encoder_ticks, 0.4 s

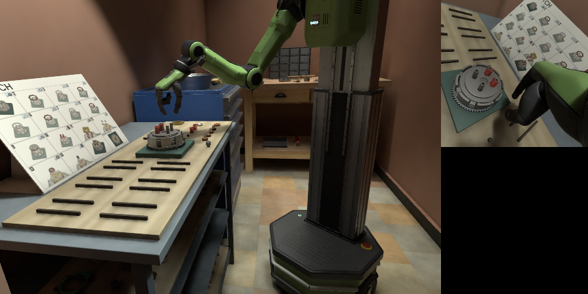R joints 32 9 86 -82 12, 644 -241 951, 0 0 -100, 97 -25 0, 13, tips 15 27 124, 15 67 125, 6 43 74, -10 40 66. Torso joints 761. Base. Camera 1108 610 1121, -59 -74 -31, -77 64 -5
2417,2148,3025,1115,2187,13,15,27,124,15,67,125,6,43,74,-10,40,66,761,0,0,2048

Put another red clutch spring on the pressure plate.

2255,2232,3217,1050,2340,13,15,27,124,15,66,125,6,43,74,-10,40,66,761,0,0,2048
